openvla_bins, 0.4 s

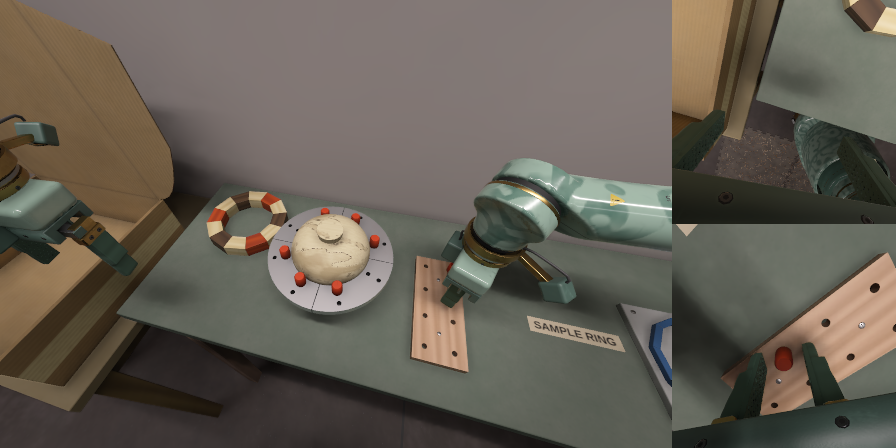R 203 113 430, 0 66 75, -64 58 -51, 36. L -334 46 333, 0 65 76, 99 11 -10, 110. Base. Camera 431, 0 -65 -76

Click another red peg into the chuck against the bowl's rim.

128 128 128 128 128 128 0 128 128 128 128 128 128 255 128 128 128
